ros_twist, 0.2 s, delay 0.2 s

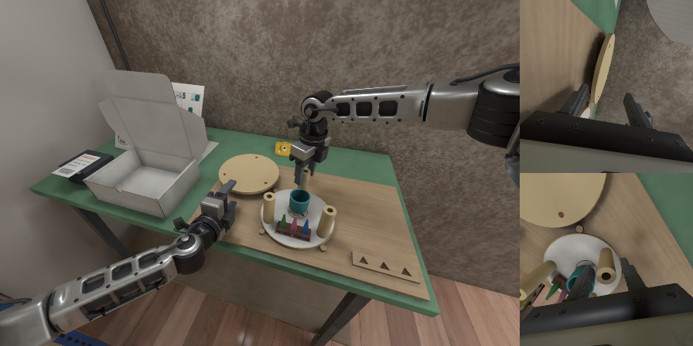R 528 -240 102, 0 0 -100, 51 -86 0, 50. L 527 -23 72, 86 -49 -17, 15 -8 99, 65. Base. Camera 123 -18 483, 75 -16 -64, -21 -98 0

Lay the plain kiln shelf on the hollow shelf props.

right_twist: {linear: {x: 0.001, y: 0.000, z: 0.055}, angular: {x: 0.00, y: 0.00, z: 0.00}}
right_gripper: {position: 0.052}
left_twist: {linear: {x: 0.028, y: -0.011, z: -0.015}, angular: {x: 0.00, y: 0.00, z: 0.00}}
left_gripper: {position: 0.065}
cmd_vel: {linear: {x: 0.000, y: 0.000}, angular: {z: 0.00}}
